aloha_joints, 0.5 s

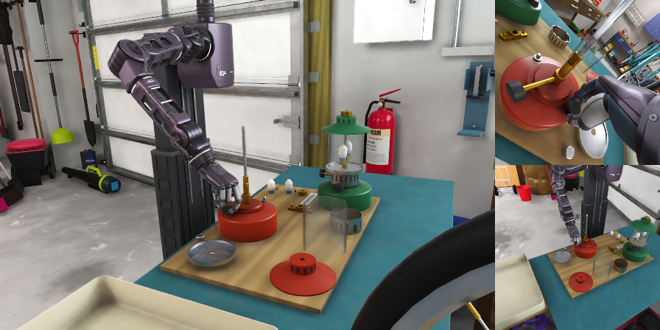R joints 37 85 -81 84 95 -10 -6, 389 -493 914, -1 0 -100, 100 0 -1, 20, tips 13 24 104, 20 57 105, 5 56 105, -9 34 53, -18 33 48. Torso joints 803. Base. Camera 861 -1261 1281, -45 85 -28, 89 46 -4
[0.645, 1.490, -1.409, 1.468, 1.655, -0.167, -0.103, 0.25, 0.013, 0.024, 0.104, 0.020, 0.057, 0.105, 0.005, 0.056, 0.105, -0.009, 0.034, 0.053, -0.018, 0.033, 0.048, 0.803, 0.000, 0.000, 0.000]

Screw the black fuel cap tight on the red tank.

[0.518, 1.493, -1.263, 1.611, 0.569, -0.398, 1.262, 0.06, 0.014, 0.040, 0.099, 0.018, 0.046, 0.102, 0.005, 0.046, 0.101, -0.009, 0.034, 0.051, -0.017, 0.033, 0.045, 0.803, 0.000, 0.000, 0.000]
